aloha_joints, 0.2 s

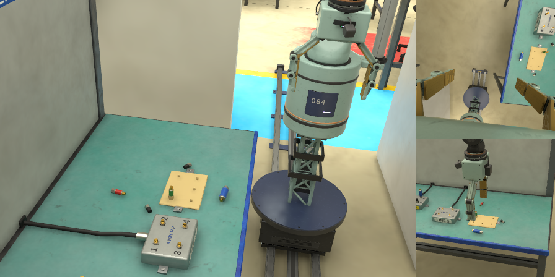R joints 5 26 99 0 55 -5, 759 -66 1219, 0 0 -100, 0 -100 0, 176. Torso joints 197. Base. Camera 1949 -223 1771, -84 -12 -53, -17 98 5
[0.089, 0.449, 1.736, -0.004, 0.954, -0.087, 1.00, 0.197, 0.000, 0.000, 0.000]

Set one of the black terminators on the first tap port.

[0.091, 0.451, 1.733, 0.000, 0.958, -0.091, 1.00, 0.197, 0.030, 0.001, -0.058]
